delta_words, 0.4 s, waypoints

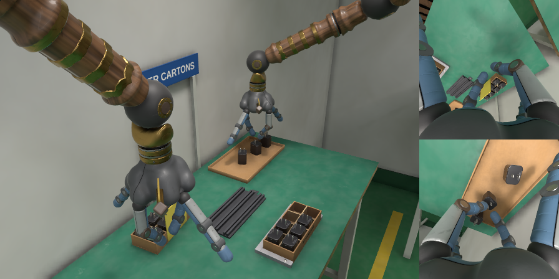R 159 591 1215, 0 100 0, -66 0 75, 16, tips 0 -18 179, 144 0 159, 0 17 179, -145 0 158. L -107 483 546, 1 100 1, -58 2 -81, 16, tips 0 18 179, 146 0 158, 0 -17 179, -146 0 157. Camera 682, -2 45 89, 100 4 0

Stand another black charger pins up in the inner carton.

R down 20 tipaway 0 close 10t500505500i503500498m500495500r500500500 L right 0 close 1t500500500i499500500m500499499r501500501
